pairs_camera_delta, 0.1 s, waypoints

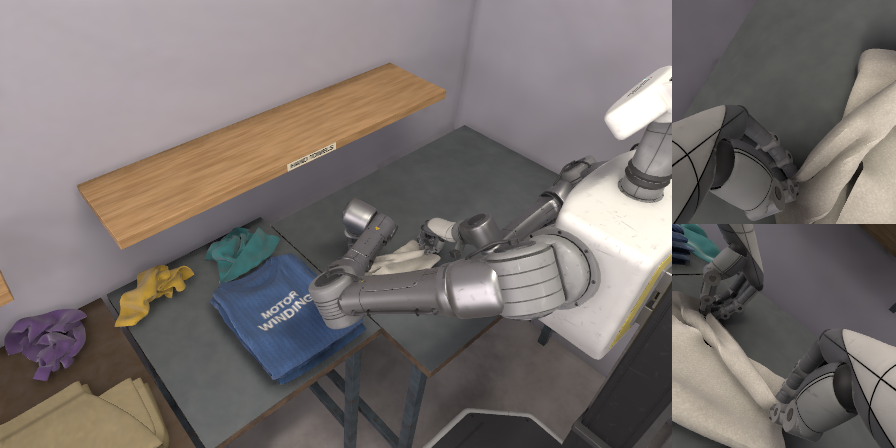R 267 75 1548, -16 60 78, -65 -66 37, 0, tips 18 44 133, 18 59 134, 7 48 68, -11 47 60. L 75 106 1548, 1 88 48, 2 48 -88, 2, tips 18 -44 132, 24 -61 135, 6 -63 135, -11 -58 132. Base. Camera 1139, 0 -74 -67

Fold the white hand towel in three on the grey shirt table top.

R: position x=+0 y=+0 z=+0 rotation rx=-0.4 ry=+0.3 rz=-0.4 thumb thumb_x=+2 thumb_y=+18 thumb_z=-8 index index_x=+3 index_y=-19 index_z=-8 middle middle_x=+0 middle_y=+0 middle_z=+0 ring ring_x=+0 ring_y=+0 ring_z=+0 | L: position x=-1 y=-10 z=-8 rotation rx=+0.2 ry=+0.0 rz=-0.1 grip=-2 thumb thumb_x=+1 thumb_y=-13 thumb_z=-5 index index_x=-1 index_y=+10 index_z=-3 middle middle_x=+0 middle_y=+6 middle_z=-3 ring ring_x=+0 ring_y=+0 ring_z=+0 | base forward=+0 left=+0 turn_left=+0.0
